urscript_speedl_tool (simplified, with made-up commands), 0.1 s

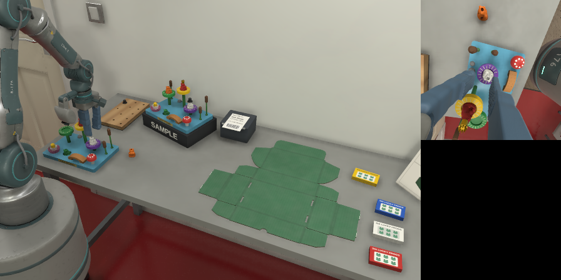R -464 796 1194, -3 100 -6, -46 -7 -89, 32. Base. Camera 901, 0 57 82, 100 1 0

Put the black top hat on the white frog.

speedl(in_tool([-0.049, -0.137, -0.079, 0.05, -0.02, 0.34]), a=5)
rq_move(196)
set_base([0.000, 0.000, 0.00])
